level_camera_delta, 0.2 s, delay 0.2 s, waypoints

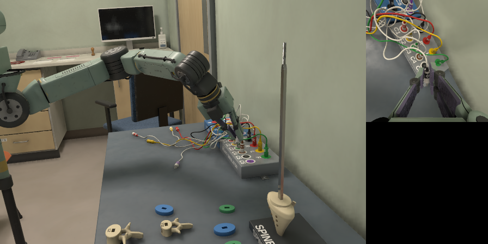R 133 338 939, 48 83 27, 86 -38 -35, 11. Base. Camera 1221, -2 30 95, 100 6 0

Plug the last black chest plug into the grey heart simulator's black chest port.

R514502508522519483489 B500500500
